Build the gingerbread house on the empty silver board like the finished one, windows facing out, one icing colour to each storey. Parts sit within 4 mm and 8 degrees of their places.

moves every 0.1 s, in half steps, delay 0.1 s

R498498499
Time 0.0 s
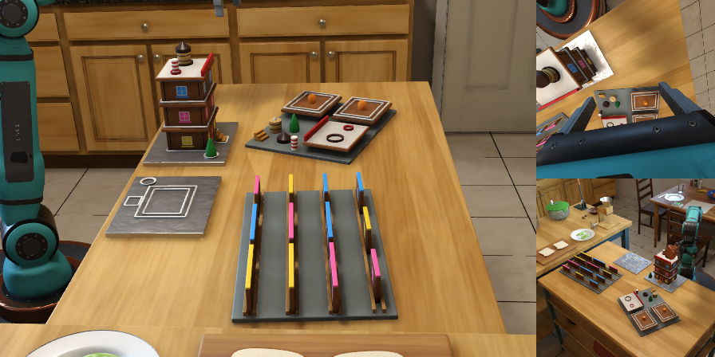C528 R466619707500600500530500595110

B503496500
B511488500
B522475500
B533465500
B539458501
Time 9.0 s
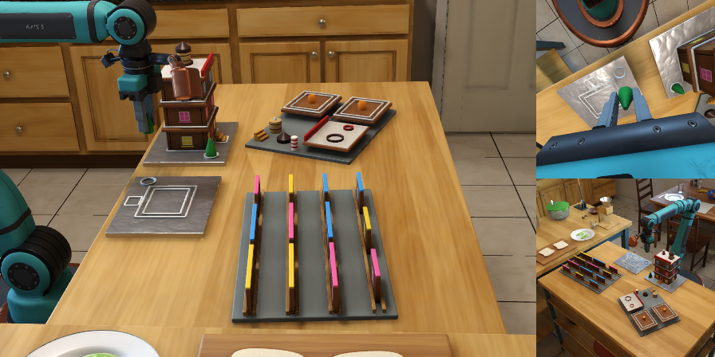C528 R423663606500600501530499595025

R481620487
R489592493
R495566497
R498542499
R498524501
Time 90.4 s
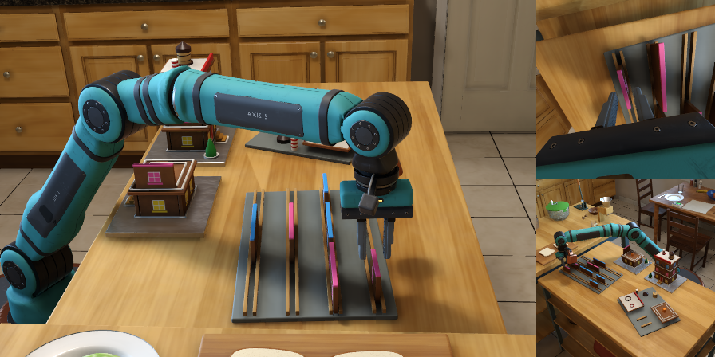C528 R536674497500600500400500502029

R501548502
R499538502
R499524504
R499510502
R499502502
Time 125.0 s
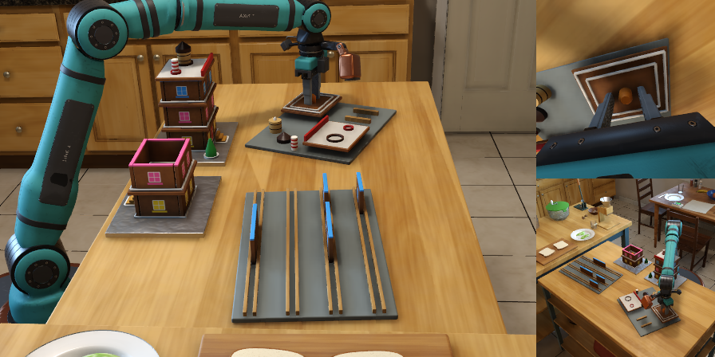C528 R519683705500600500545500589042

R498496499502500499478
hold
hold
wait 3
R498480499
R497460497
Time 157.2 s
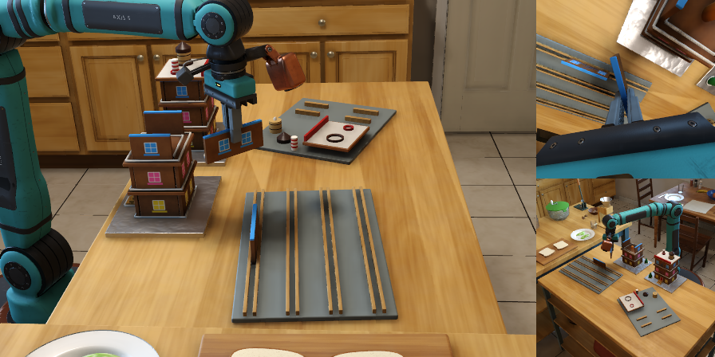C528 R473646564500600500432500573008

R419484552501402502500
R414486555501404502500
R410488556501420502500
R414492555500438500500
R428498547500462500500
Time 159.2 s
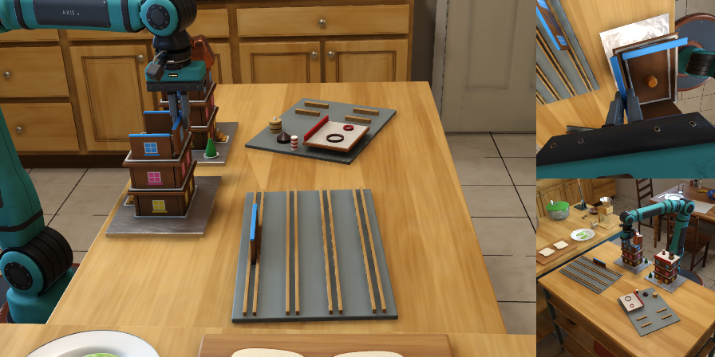C528 R448647579500600500400500507008

R492512502
R494512502
hold
hold
hold
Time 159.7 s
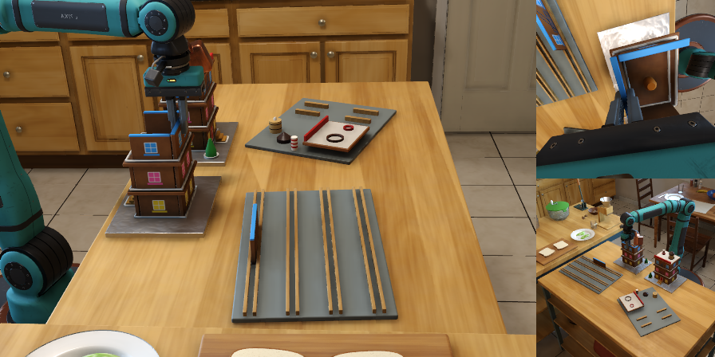C528 R447649579500600500400500507008

hold
R498498501500500500521
hold
hold
hold
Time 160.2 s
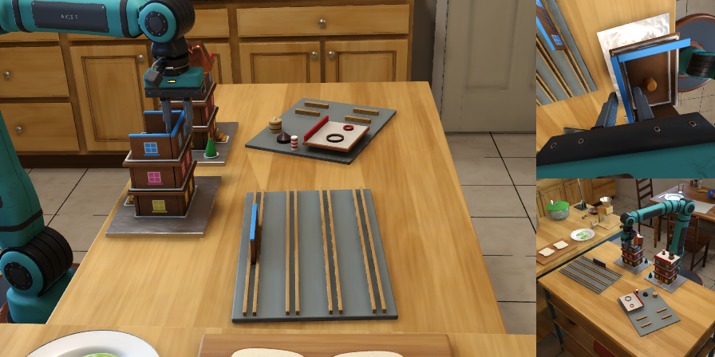C528 R447649579500600500400500507029

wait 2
R498480501
R499458498
R509428487
R522414470
R545434442500498500500
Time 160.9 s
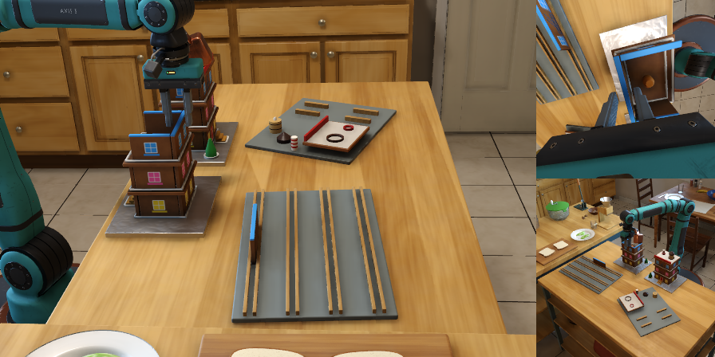C528 R448641578500600500400500507029

R568474415
R585524393500496500500
R594564382500496500500
R595590379500496500500
R593606380500496500500
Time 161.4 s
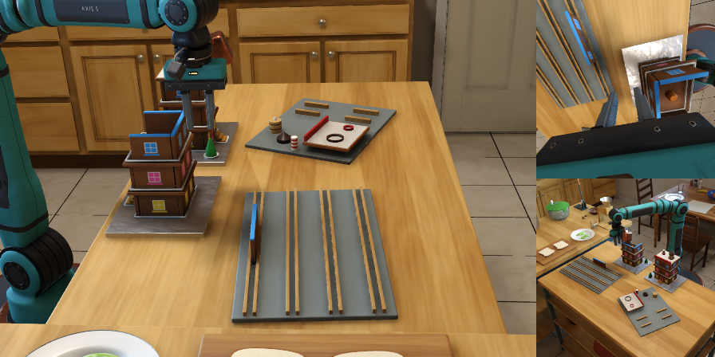C528 R464644559500600501400500505029

R589610385500496500500
R583612393499496498500
R572602407498496499500
R560590423
R543572443
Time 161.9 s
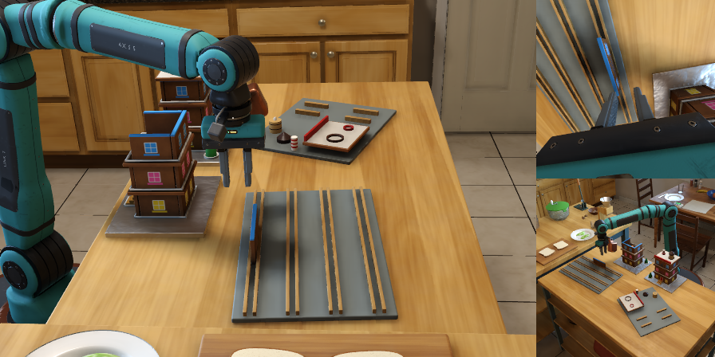C528 R480665540500600501400500502029

R530556462
R517538480
R508524491
hold
hold
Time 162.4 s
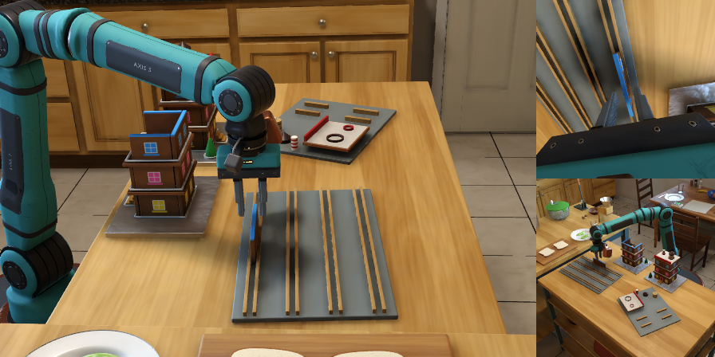C528 R484673535500600500400500502029

hold
hold
R501514502
R501530502
R500546500
R500548500
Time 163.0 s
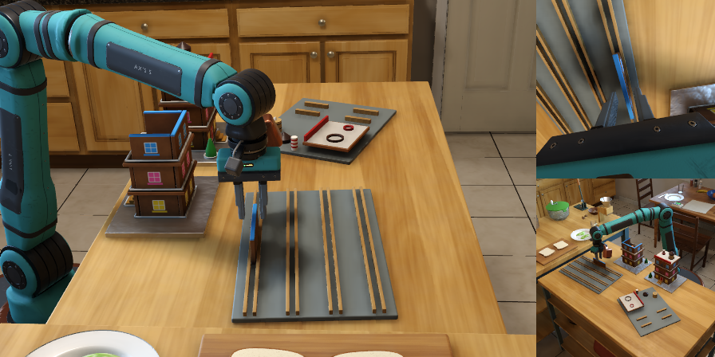C528 R484676535500600500400500502029

R498540501
R499526502
R499512502
hold
hold
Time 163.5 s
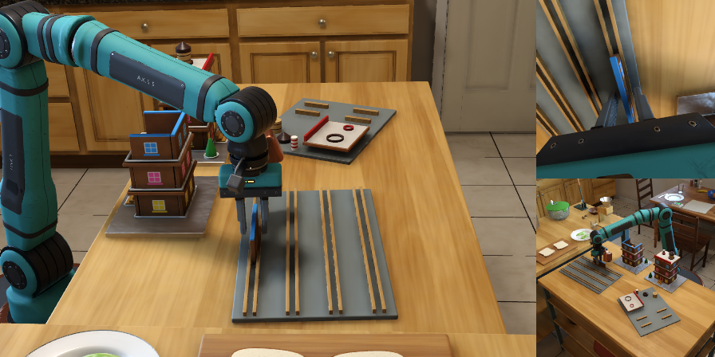C528 R484682535500600500400500502029

hold
hold
R498498501500500500480
hold
hold
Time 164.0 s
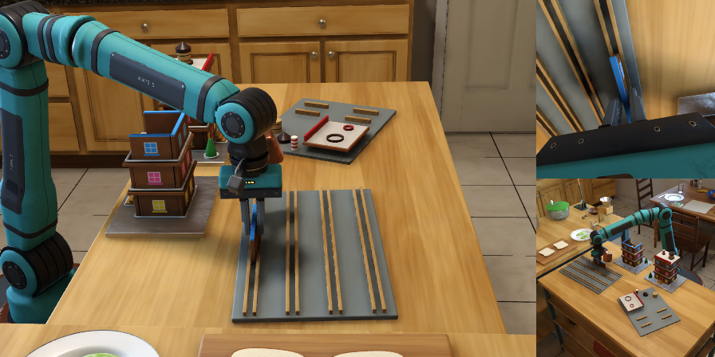C528 R484682534500600500400500502008

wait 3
R499484502
R499466502
R497436505
R492408507
R478378517
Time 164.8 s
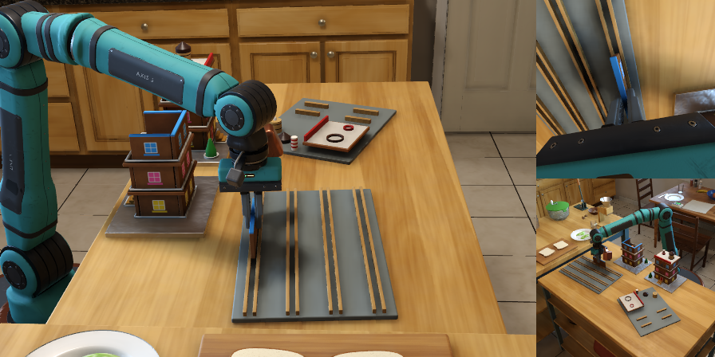C528 R484675535500600500400500502008

R463356528
R444348544500502500500
R428350557
R411364571500504500500
R399376581
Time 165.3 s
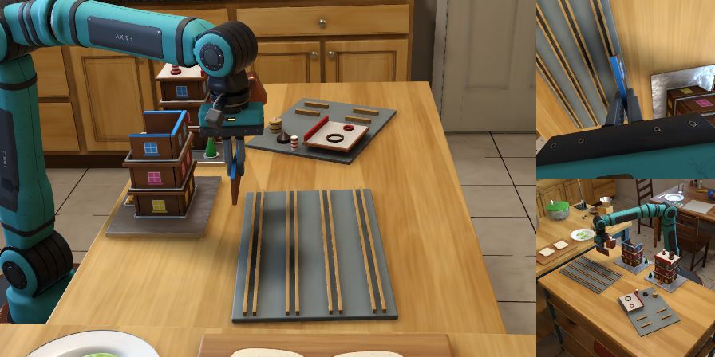C528 R474649542500600500400500503008

R389390588
R382402592500502500500
R375414596501504502500
R371424600
R370430602
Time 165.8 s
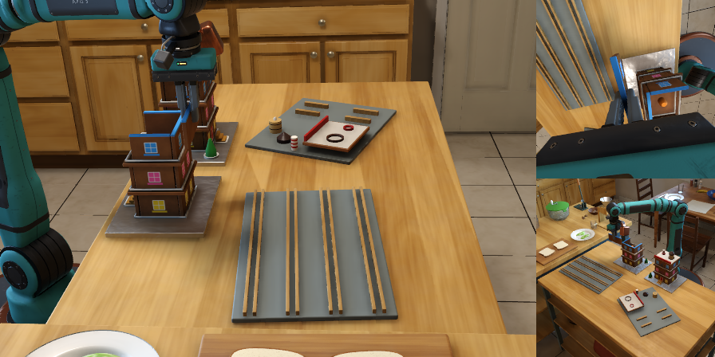C528 R452630559500600500400500505008

R370438602500502500500
R375462598502502499500
R383494590502504499500
R405544573
R429584555
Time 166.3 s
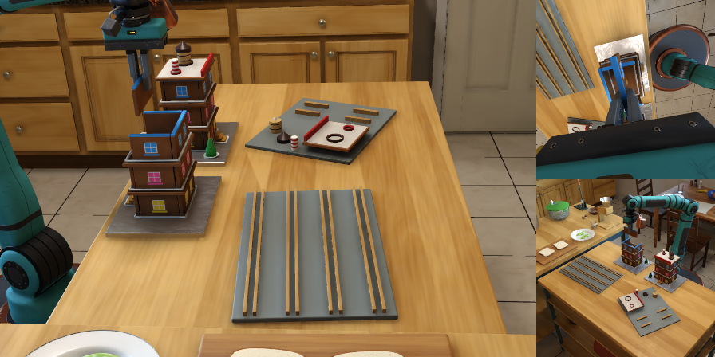C528 R429625577500600500400500507008

R454604535
R473602521
R485582511
R493562504
R496540501
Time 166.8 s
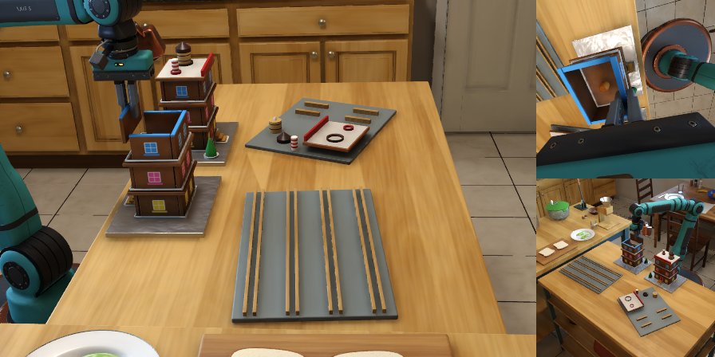C528 R423643581500600500400500507008

R498524501
hold
hold
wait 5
R498500501
R502504501
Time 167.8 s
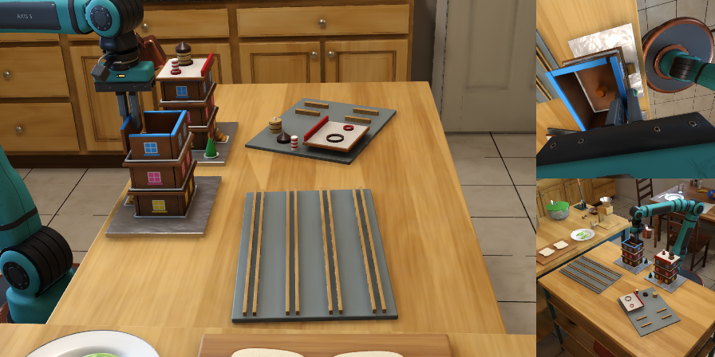C528 R423646581500600501400500507008

R504508501
R506510500
R506512498
R504512499
R502512499
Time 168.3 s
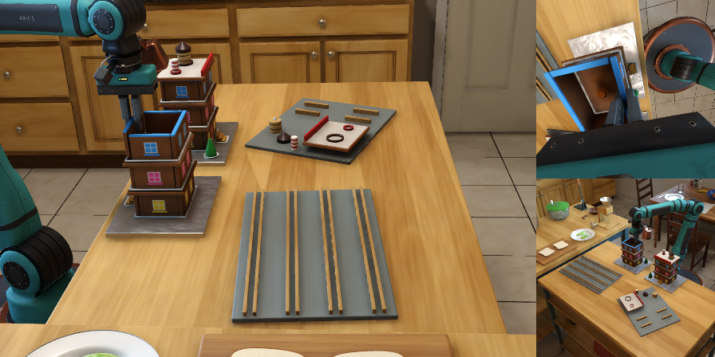C528 R424648581500600501400500507008

R500510500
R498504501
hold
hold
R498498501498500501520
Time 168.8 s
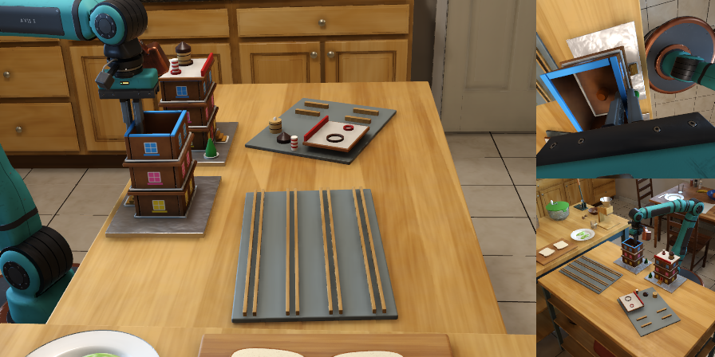C528 R424650581500600501400500507008

hold
hold
hold
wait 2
R498480501
R501458504
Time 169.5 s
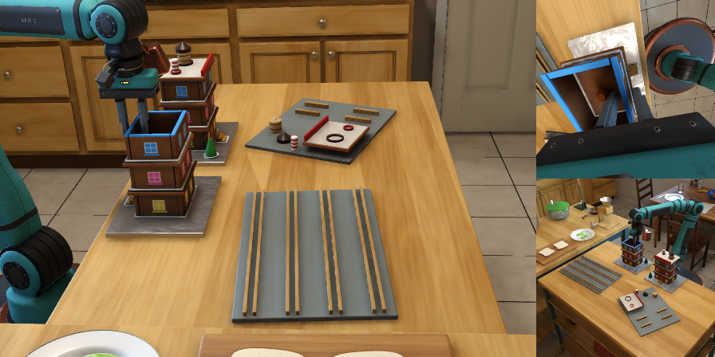C528 R424649581500600500400500507028

R515430514500502500500
R536416531500504500500
R571430556500506500500
R603458579502510499500
R626496598502514499500
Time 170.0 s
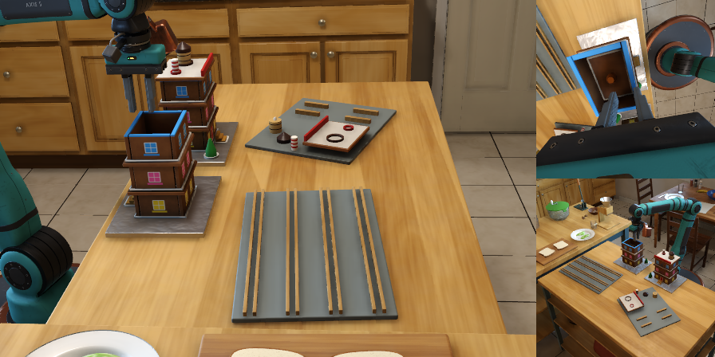C528 R433637588500600500400500510028

R637524607502516499500
R640542610500518500500
R639552613499518498500
R638556611501518498500
R638558611501518498500
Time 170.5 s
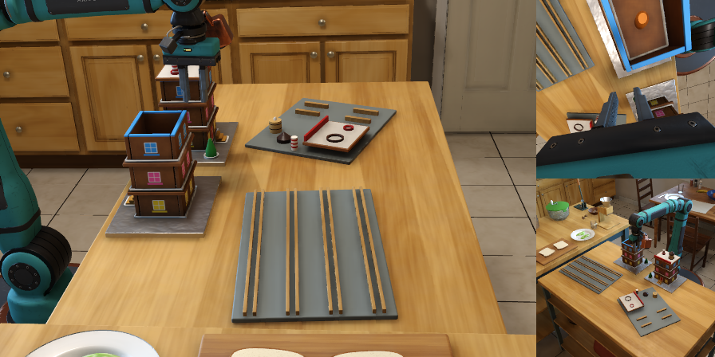C528 R459644608499600499402499521028

R640558610501520498500
R640560610501520498500
R640562610502520499500
R639562608502518499500
R637564607502518499500
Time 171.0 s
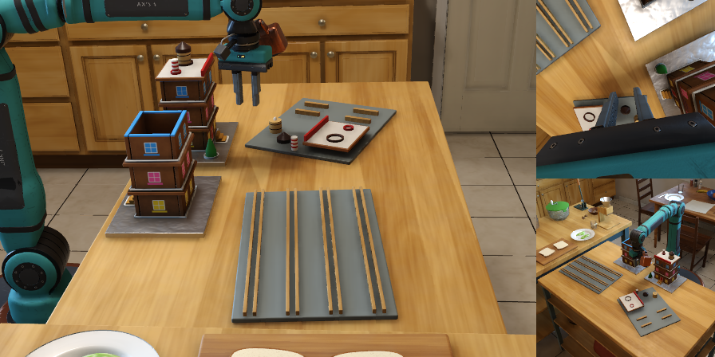C528 R485655629499600500406499533028

R637566607501518498500
R631568602501518498500
R626568598501514498500
R609566584502510499500
R590560571502506499500
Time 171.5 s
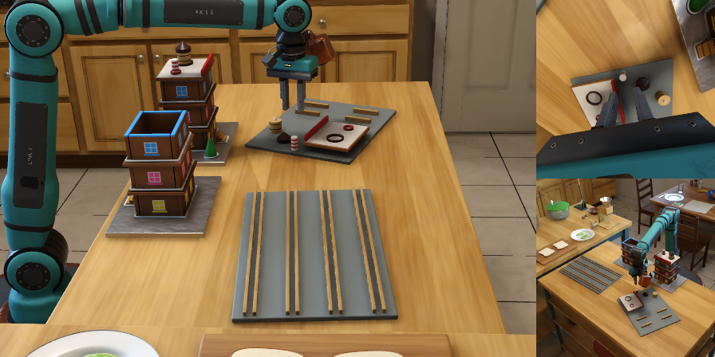C528 R510668648500600500410500543028

R565552549
R541542533499502498500
R522530518
R509520508
hold
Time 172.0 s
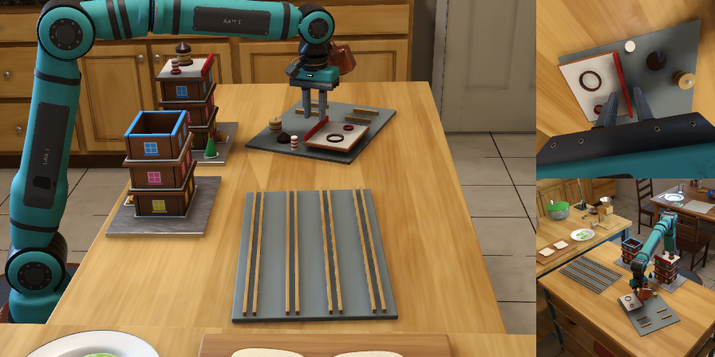C528 R519676656500600500411500545028

hold
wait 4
R499496498
R499496496
hold
hold
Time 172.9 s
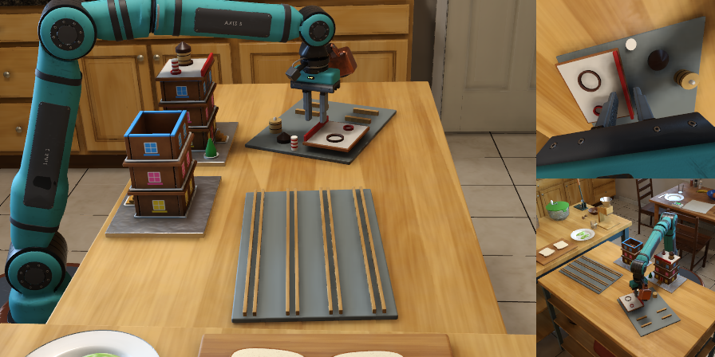C528 R519677655500600500411500545028

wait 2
R498510499
R498522499
R498530499
R498532499
R498524499
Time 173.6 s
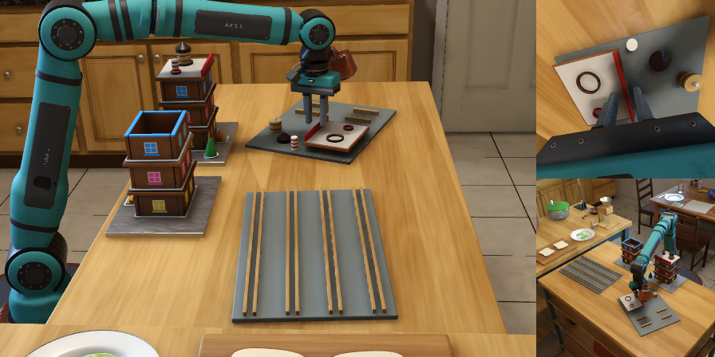C528 R519680655500600500411500545028

R499514498
R499506498
hold
hold
hold
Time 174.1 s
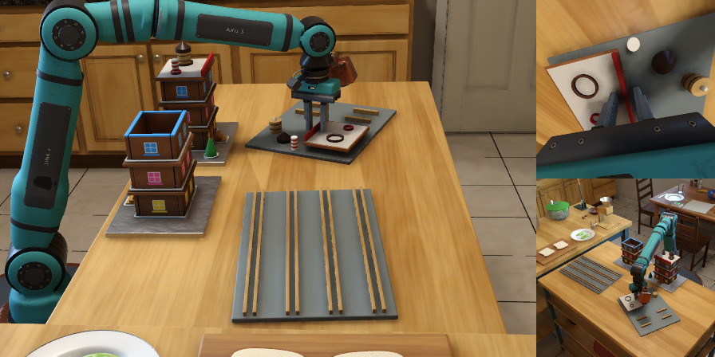C528 R519683655500600500411500545028

R498496499502500499480
hold
hold
R498498499500500500500
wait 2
R498484499
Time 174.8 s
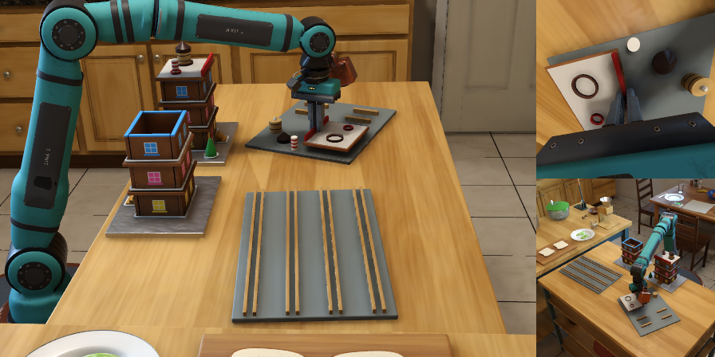C528 R519683655500600500411500545007

R496466499
R490434495
R481406487
R459382468499496498500
R435372451499492498500
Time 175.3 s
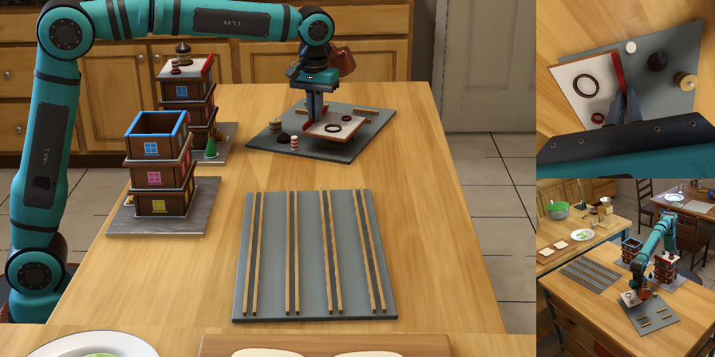C528 R517672654500600500410500544007

R409374434499488498500
R390382420499486498500
R379398411499484498500
R373410405499484498500
R368422402499482498500
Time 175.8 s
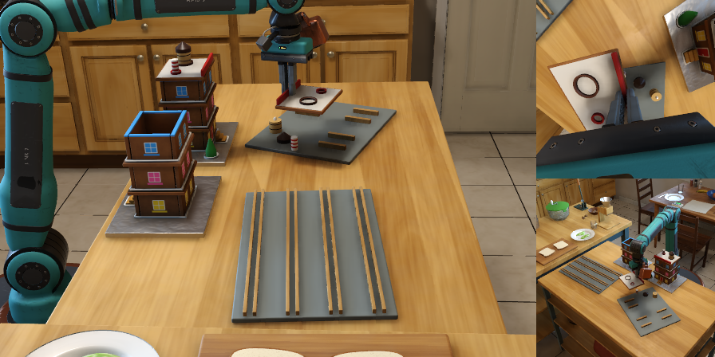C528 R498651639501600500407501536007

R363430399498482501500
R360438396498482499500
R360442396498484499500
R359446394499484498500
R357450395499484498500
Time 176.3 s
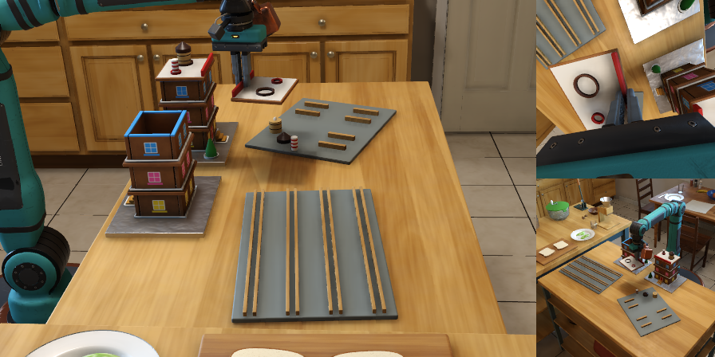C528 R473639619502600500403502525007

R357454393500482500500
R357458393498482499500
R357462393498482499500
R357466395498484499500
R359474399498486501500
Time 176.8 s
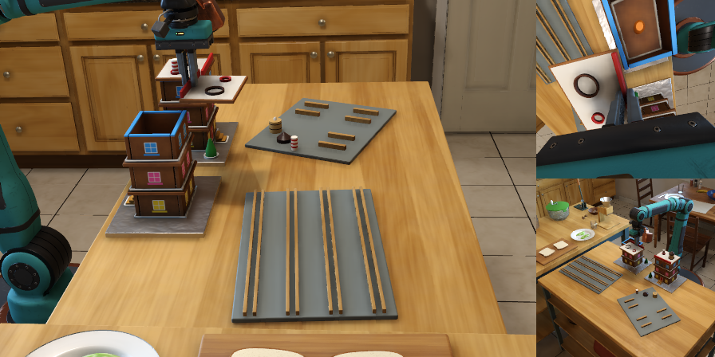C528 R446631599503600500401503514007

R366484403498488501500
R382500414
R403514429498494501500
R432526449
R457530467
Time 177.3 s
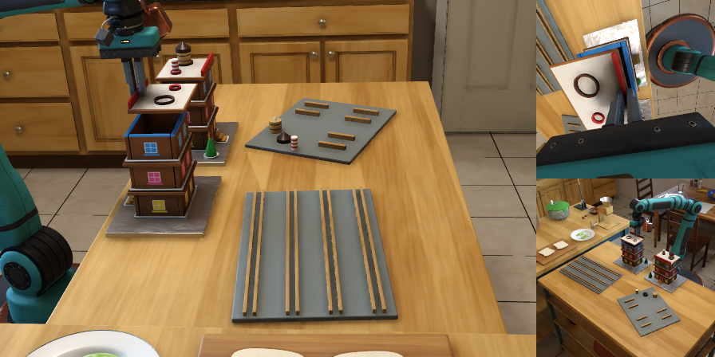C528 R425631583504600501400503508007

R478528482
R489520493
R495510497
hold
hold
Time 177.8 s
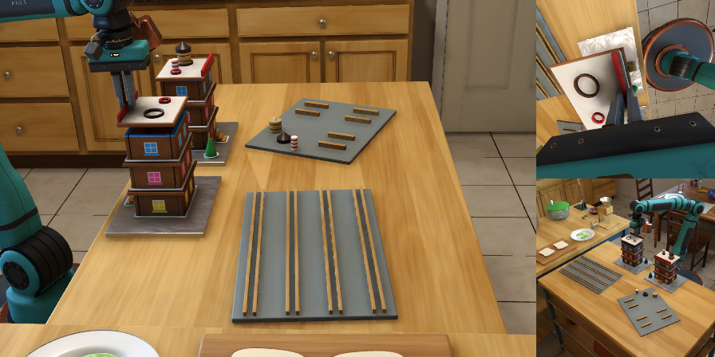C528 R422635580503600500400503507007

hold
hold
hold
R499498502
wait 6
R498500501
R498504501499500498500
R498510501
R496512501
R496514501
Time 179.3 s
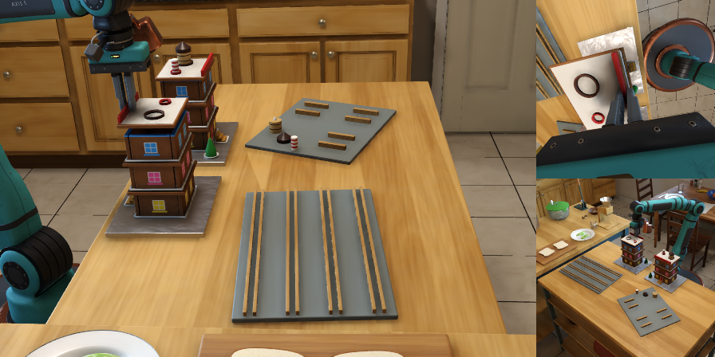C528 R423637581503600500400503507007

R496514501
R498514501
R498512501
R498512501
hold
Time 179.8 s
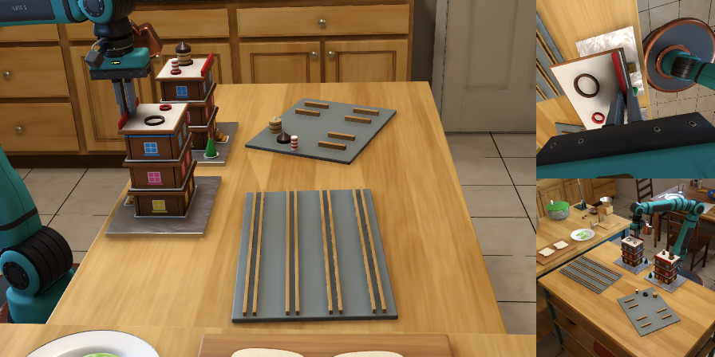C528 R422640581503600500400503507007

hold
hold
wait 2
R498500501500500500540
R498500501500500500540
R498500501500500500540
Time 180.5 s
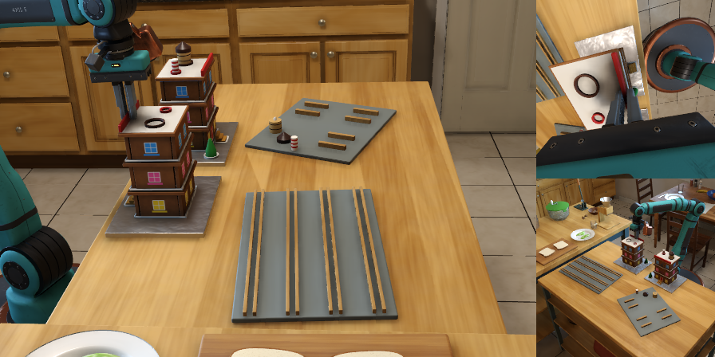C528 R422641581503600500400503507022

hold
hold
hold
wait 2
R499478502
R504458507
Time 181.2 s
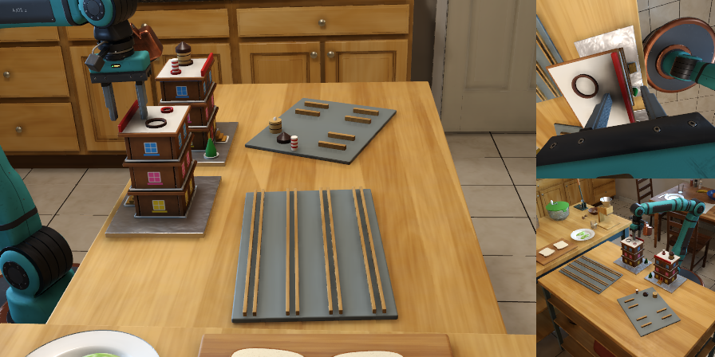C528 R422641581503600500400503507051

R521436527
R541428552
R568440586
R588458611
R605484631
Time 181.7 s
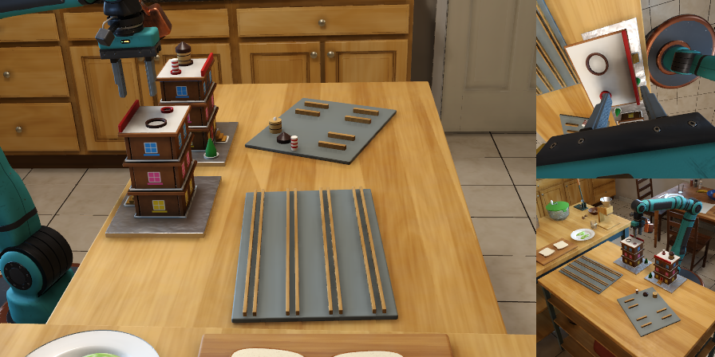C528 R431629591503600499400503508051

R612500642502498501500
R616516647
R616524649
R614534649502500501500
R614538649
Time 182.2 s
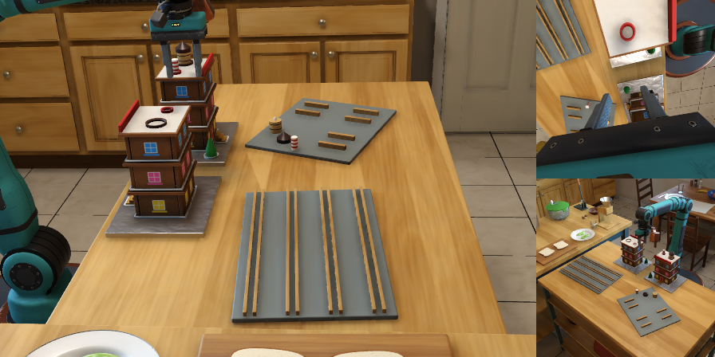C528 R452632618502600499400502507051

R614546647
R613550645
R611558644
R609568640502500501500
R606580635
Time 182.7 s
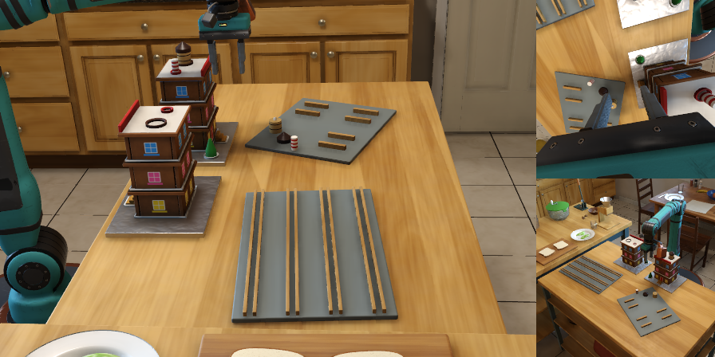C528 R473641646501600499400501507051

R602592630
R592608616
R579618602
R559622576
R541616552
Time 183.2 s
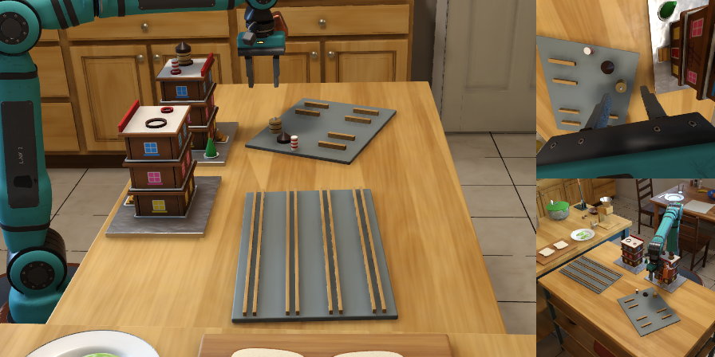C528 R490661667500600500400500507051

R524596530
R511576515
R504548507500500500500
R499530502
hold
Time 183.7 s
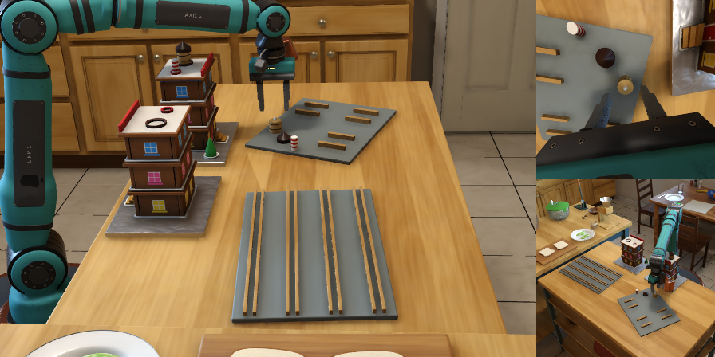C528 R494676672500600500400500507051

hold
hold
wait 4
R499496496
hold
hold
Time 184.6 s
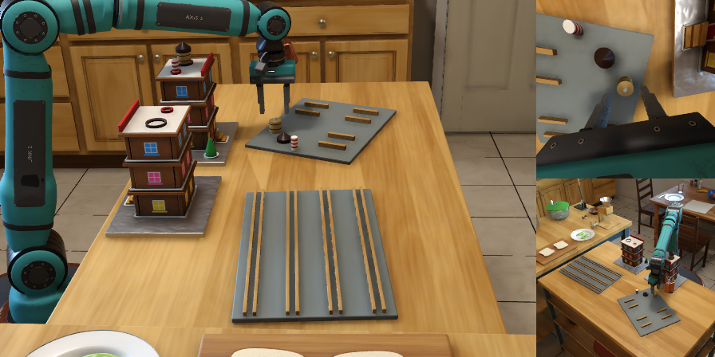C528 R494677672500600500400500507051

hold
hold
R498516499
R498532501
R496550501
R498552501
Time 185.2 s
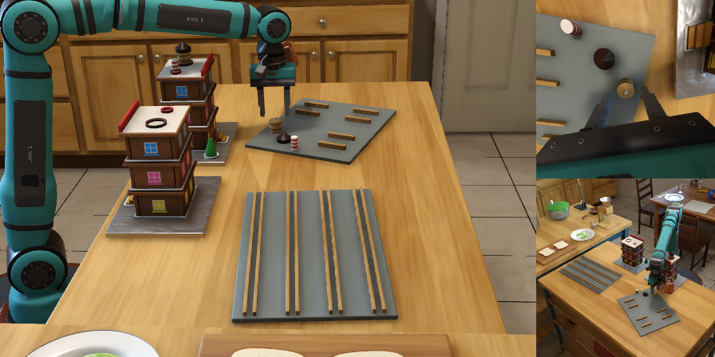C528 R494681672500600500400500507051

R498542499
R498528499
hold
hold
hold
